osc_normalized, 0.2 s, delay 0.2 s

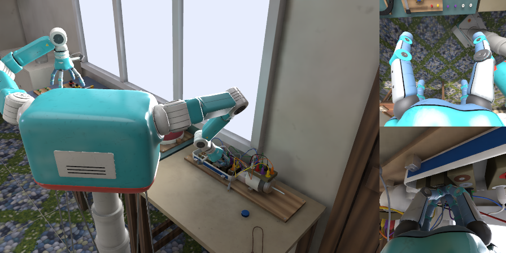R 387 -496 70, 19 -60 -78, 85 -30 44, 1, tips 0 -1 119, 6 0 122, 0 14 120, -13 0 120. L 406 259 474, 1 0 -100, 0 -100 0, 126, tips 0 73 123, 73 0 123, 0 -73 123, -73 0 123. Base. Camera -930 -368 1046, 86 4 -50, 5 -100 2

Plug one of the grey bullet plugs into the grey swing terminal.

[0.000, 0.000, 0.000, 0.000, 0.000, 0.000, 0.62, 0.000, -0.049, 0.018, 0.076, 0.000, 0.030, 0.000, 0.065, 0.033, -0.067, 0.000, 0.033, 0.000, 0.000, 0.000, 0.000, 0.000, 0.000, -1.00, 0.000, 0.000, 0.000, 0.000, 0.000, 0.000, 0.000, 0.000, 0.000, 0.000, 0.000, 0.000, 0.000, 0.000, 0.000]
